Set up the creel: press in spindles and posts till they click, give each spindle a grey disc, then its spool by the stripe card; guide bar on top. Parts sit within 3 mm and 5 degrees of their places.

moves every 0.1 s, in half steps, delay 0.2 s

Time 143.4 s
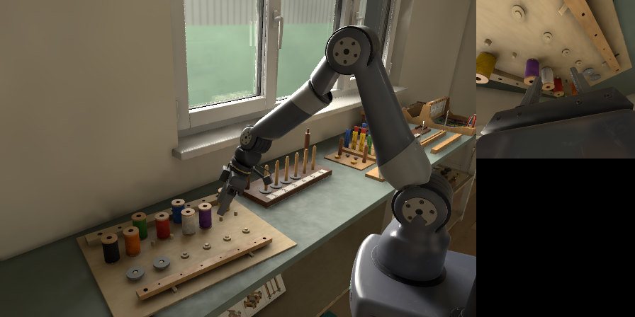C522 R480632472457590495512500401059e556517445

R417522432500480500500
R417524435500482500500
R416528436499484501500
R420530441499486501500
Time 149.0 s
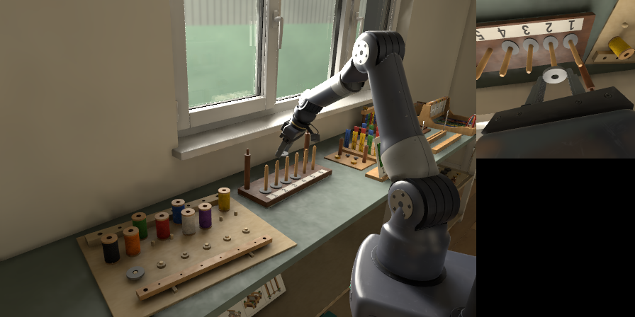C522 R543618558464590525441499419044e584521474

R575496583501516499500
R572500580500516500500
R568504576500514500500
R556512563501510499500
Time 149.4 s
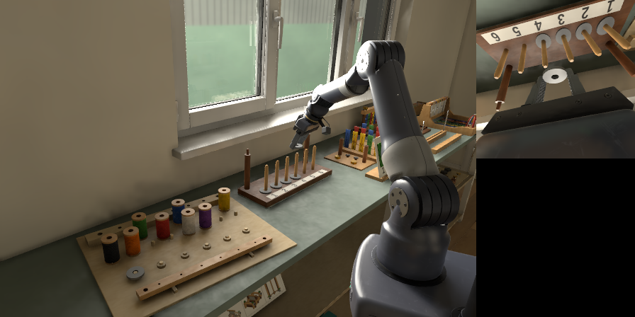C522 R560618576468590530431500427044e589528483

R540518542503506500500
R522524523501504501500
R507526507
R500520500
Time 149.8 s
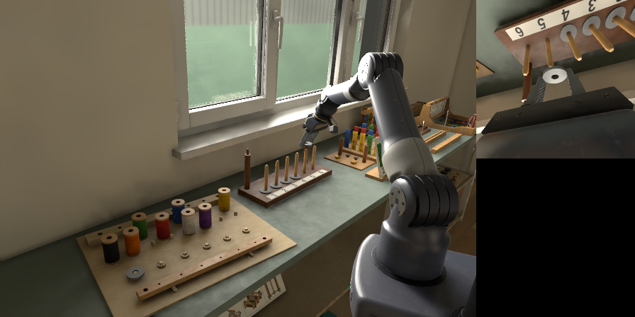C522 R569622586470590532428500431044e593535490

R500508497501500499500
R500500497
hold
hold
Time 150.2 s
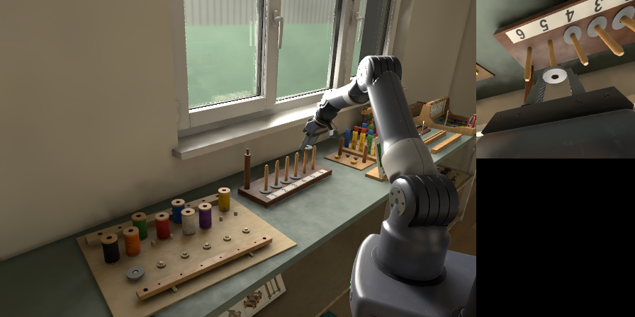C522 R569625586470590532427500431044e593536491

R499506499
R499518499
R499534499
R500546500501500501500
R500566500
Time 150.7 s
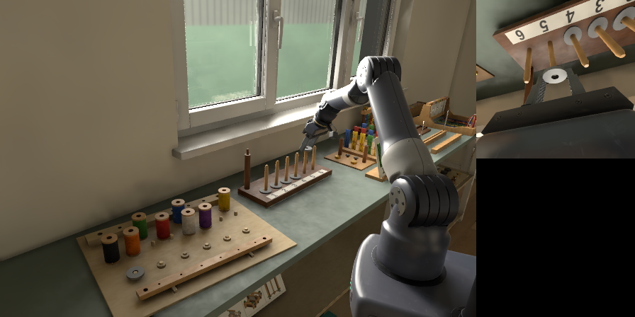C522 R569628586470590532427500431044e593537492

R501578499
R500578497
R500564497
R499542499
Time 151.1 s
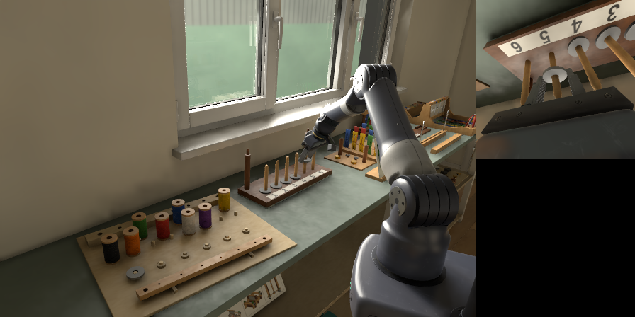C522 R569643587470590532427500431044e592545498

R500524500500500500510
R501510499500500500508
hold
R500500497
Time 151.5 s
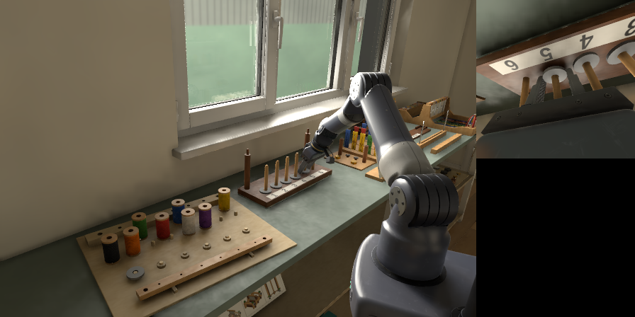C522 R569652587469590532427500431050e592549500

hold
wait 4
R504480493
R510462488
R513452485
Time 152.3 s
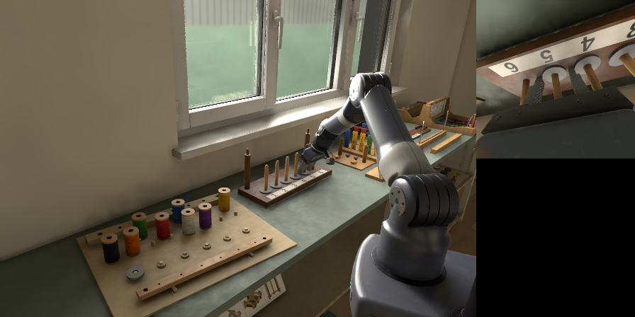C522 R569652586470590532427500431052e592548499

R513450482
R514442476500498500500
R510436466500496500500
R498436445500494500500
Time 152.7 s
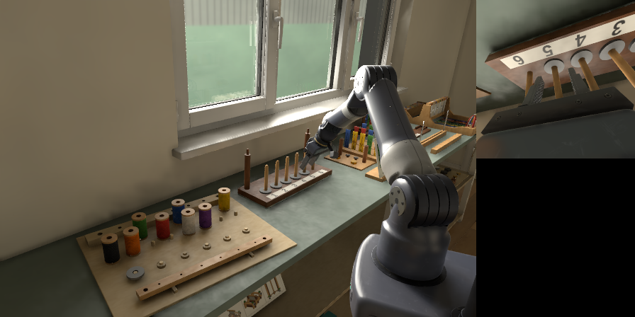C522 R571641583469590532427500431052e594539494

R486436423500490500500
R472446408500488500500
R461458402499488499500
R452470402499488499500
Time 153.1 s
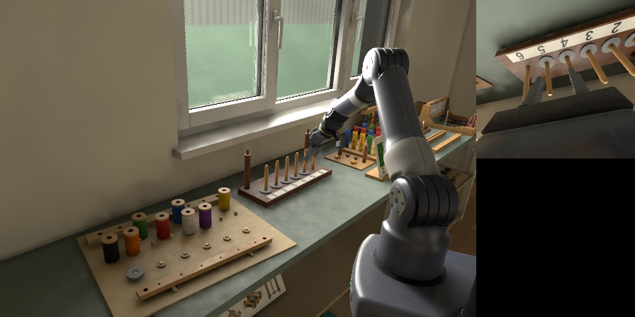C522 R570628570468589531431500427052e594525481

R447476402500486500500
R442482403500484500500
R438486405499484501508
R437492409499484501500
